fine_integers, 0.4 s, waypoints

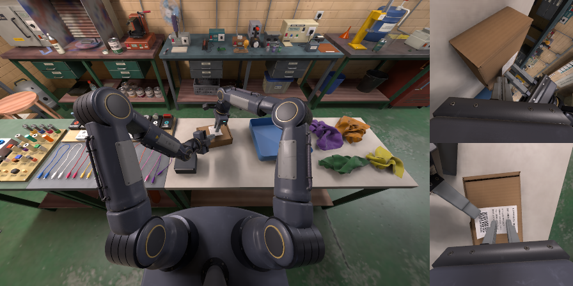R 593 -9 78, -5 20 -98, 97 24 0, 20. L 530 14 82, 71 -56 -42, 58 15 80, 0. Base. Head 0 54. Camera 47 0 690, 59 0 -81, 0 -100 0
59274,-873,7759,-18362,-23348,-1902,2046,53043,1429,8174,15408,12987,2620,2,0,0,0,13,9426

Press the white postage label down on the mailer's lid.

59266,-858,6586,-18370,-23347,-1921,2045,53013,1435,8207,15411,12995,2633,1502,8,-8,1,-11,9435
